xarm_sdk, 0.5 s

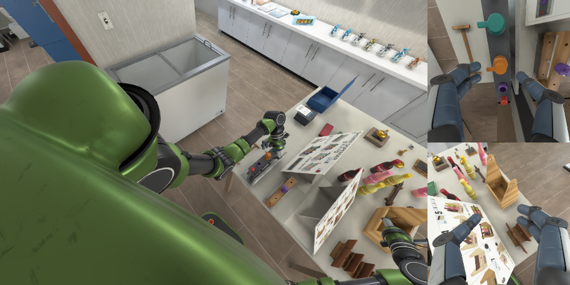R 523 -468 339, 57 -46 -68, -62 -78 0, 62, tips 0 -40 146, 12 39 146, -12 39 146. L 601 69 217, 2 0 -100, -37 -93 -1, 60, tips 0 39 145, 12 -38 147, -12 -38 146. Base. Camera 86 42 1008, 39 34 -86, 65 -76 0
right.set_servo_cartesian([522.8, -467.6, 339.3, 180.0, -47.2, -38.6])
right.set_gripper_position(421)
right.move_thumb(0.0, -40.4, 145.6)
right.move_index(11.5, 39.3, 146.4)
right.move_middle(-11.5, 39.1, 146.4)
left.set_servo_cartesian([601.0, 69.0, 217.1, -179.5, -1.2, -21.6])
left.set_gripper_position(408)
left.move_thumb(0.0, 39.4, 145.4)
left.move_index(11.5, -38.1, 146.6)
left.move_middle(-11.5, -38.2, 146.4)
base.move(0.0, 0.0, 0.0)

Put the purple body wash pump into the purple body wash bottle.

right.set_servo_cartesian([550.3, -333.7, 344.5, 179.4, -36.2, -31.7])
right.set_gripper_position(425)
right.move_thumb(0.0, -40.7, 145.6)
right.move_index(11.5, 39.7, 146.4)
right.move_middle(-11.5, 39.5, 146.5)
left.set_servo_cartesian([592.7, 151.0, 251.5, -175.8, -16.1, -10.1])
left.set_gripper_position(410)
left.move_thumb(0.0, 39.3, 145.1)
left.move_index(11.5, -38.5, 146.6)
left.move_middle(-11.5, -38.3, 146.2)
base.move(0.1, -0.1, 0.0)
